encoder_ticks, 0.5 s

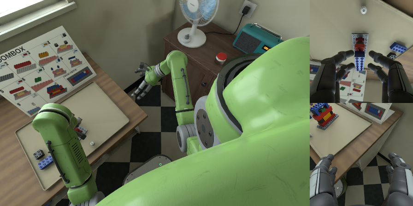R joints 24 -25 56 80 85 -120 64, 500 -194 913, 41 58 -71, 81 -58 0, 126, tips 18 -74 146, 18 74 147, -18 74 147, -18 -74 147. L joints -14 -17 33 114 105 145 66, 452 180 920, 35 21 -91, -49 87 1, 34, tips 18 25 147, 18 -25 146, -18 -25 146, -18 25 147. Torso joints 707. Base. Camera 86 -35 1534, 39 -25 -89, -54 -84 0
2321,1766,2683,2960,3015,686,2775,126,18,-74,146,18,74,147,-18,74,147,-18,-74,147,1891,1856,2427,3342,3239,3694,2799,34,18,25,147,18,-25,146,-18,-25,146,-18,25,147,707,0,0,2048

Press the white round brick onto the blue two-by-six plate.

2320,1768,2681,2958,3014,688,2774,126,18,-74,147,18,74,147,-18,74,147,-18,-74,147,1774,1786,2275,3444,3317,3564,3035,34,18,26,146,18,-26,147,-18,-25,147,-18,25,147,707,0,0,2048
